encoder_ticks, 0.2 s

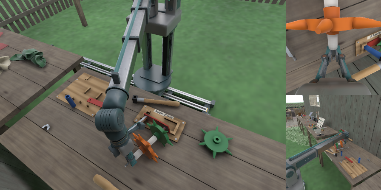R joints -24 89 272 277 12 -77 37, 1001 465 837, 12 27 -96, 24 93 29, 11. Torso joints 583. Base. Camera 1124 645 1465, -53 -38 -76, -51 86 -7
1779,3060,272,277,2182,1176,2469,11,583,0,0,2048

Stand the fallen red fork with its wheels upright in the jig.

1769,3066,267,272,2145,1194,2477,0,583,0,0,2048
